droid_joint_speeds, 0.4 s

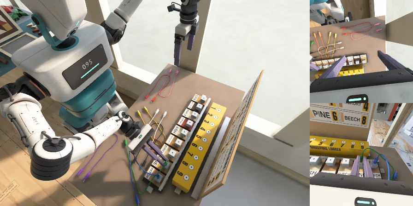R joints 97 15 -129 115 23 -84 -51, 549 -87 80, 86 -7 -50, -9 -100 0, 12. L joints -23 127 36 102 124 -90 31, 405 345 294, 0 0 -100, 0 100 0, 128. Torso joints 342. Base. Camera 655 -271 788, -35 49 -80, 84 53 -4

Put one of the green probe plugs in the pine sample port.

[-0.01, 0.03, 0.02, -0.09, 0.11, 0.17, -0.09, 1.00, -0.02, 0.01, 0.00, -0.02, 0.00, 0.00, -0.01, 0.00, -0.001, 0.000, 0.000, 0.000]
